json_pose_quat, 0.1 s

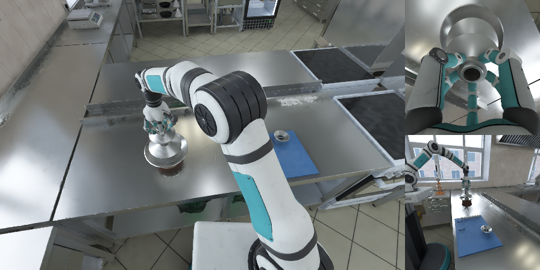R 550 390 1123, 0 1 -100, -2 100 1, 46, tips 0 -32 147, 30 -10 146, 18 25 147, -18 25 147, -31 -10 147. Base. Camera 19 192 1744, 63 2 -78, 3 -100 0
{"arm": {"position": [0.550, 0.390, 1.123], "rotation": [0.002, -0.009, 1.000, 0.005], "gripper": 0.046, "thumb": [0.000, -0.032, 0.147], "index": [0.030, -0.010, 0.146], "middle": [0.018, 0.025, 0.147], "ring": [-0.018, 0.025, 0.147], "little": [-0.031, -0.010, 0.147]}, "base": [0.000, 0.000, 0.000]}

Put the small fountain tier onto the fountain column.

{"arm": {"position": [0.550, 0.390, 1.104], "gripper": 0.032, "thumb": [0.000, -0.016, 0.140], "index": [0.011, -0.003, 0.136], "middle": [0.007, 0.008, 0.137], "ring": [-0.005, 0.008, 0.136], "little": [-0.009, -0.006, 0.137]}}
